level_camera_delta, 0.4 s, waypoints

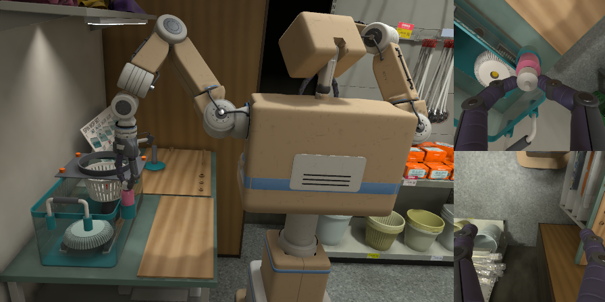R 380 238 1276, 0 100 0, -100 0 -5, 126, tips 0 -74 146, 0 74 147. L -260 456 851, -2 100 1, 71 2 -70, 20, tips 0 16 145, 0 -20 145. Base. Camera 711, 3 37 93, 100 -7 0

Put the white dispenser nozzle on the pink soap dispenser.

R499500500500500500500 L496502500498605501486t500474486i500541476 B500500500
